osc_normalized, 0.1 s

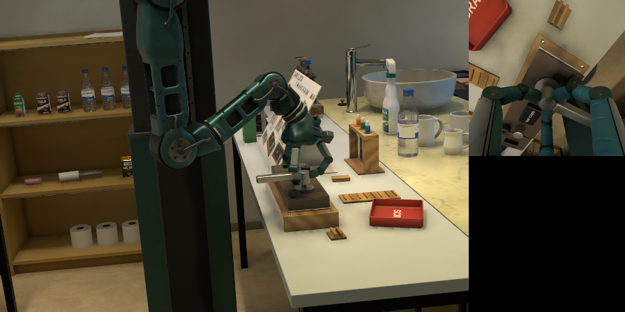R 0 297 920, 0 0 -100, 0 -100 0, 20, tips 0 -19 136, 17 10 136, -15 9 136. Base. Camera 1400 40 1373, -96 6 -26, 8 99 -7

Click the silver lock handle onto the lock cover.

[0.000, 0.000, -0.014, 0.000, 0.000, 0.000, 0.92, 0.000, 0.000, 0.000, 0.000, 0.000, 0.000, 0.000, 0.000, 0.000, 0.000, 0.000, 0.000]
